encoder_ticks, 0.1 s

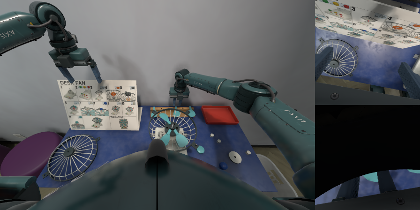R joints 75 16 -93 54 -97 77 -141, 578 -129 878, -1 0 -100, 0 -100 0, 27. L joints 103 54 -90 90 -82 101 -144, 490 309 1127, -1 1 -100, -1 -100 -1, 110. Torso joints 463. Base. Head 0 48. Camera 108 0 1389, 67 0 -74, 0 -100 0
2903,2235,995,2666,939,2922,442,27,3215,2661,1020,3071,1110,3192,413,110,463,0,0,2048,2046,2595

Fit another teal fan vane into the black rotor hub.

2882,2222,990,2638,934,2902,425,29,3215,2662,1020,3071,1110,3192,413,110,463,0,0,2048,2046,2595
